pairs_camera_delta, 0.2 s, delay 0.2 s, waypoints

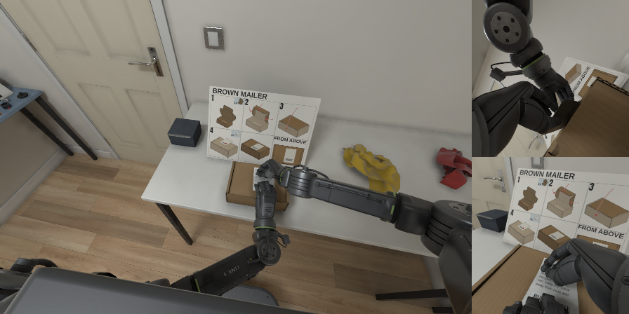R 86 64 695, -56 42 71, 17 -78 60, 0, tips 11 41 101, 21 41 104, 2 41 106, -10 51 100, -21 43 91. L 97 107 653, -11 -39 92, -24 90 35, 10, tips 14 -28 105, 18 -50 105, 3 -50 105, -10 -46 101, -23 -49 92. Base. Head 8 52. Camera 683, 0 -61 -79

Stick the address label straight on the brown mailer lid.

R: position x=+0 y=+1 z=+2 rotation rx=+0.1 ry=-0.2 rz=+0.1 thumb thumb_x=-4 thumb_y=-2 thumb_z=+1 index index_x=+0 index_y=+0 index_z=+0 middle middle_x=+1 middle_y=-1 middle_z=-1 ring ring_x=-1 ring_y=+3 ring_z=+1 little little_x=-2 little_y=+0 little_z=+0 | L: position x=-58 y=+19 z=-56 rotation rx=+0.9 ry=+0.1 rz=-0.2 grip=+10 thumb thumb_x=-3 thumb_y=+7 thumb_z=-1 index index_x=+0 index_y=-2 index_z=+0 middle middle_x=+0 middle_y=-3 middle_z=+0 ring ring_x=+0 ring_y=-8 ring_z=+1 little little_x=+0 little_y=-6 little_z=+0 | base forward=+0 left=+0 turn_left=+0.0 | head pan=+0.4 tilt=-0.1
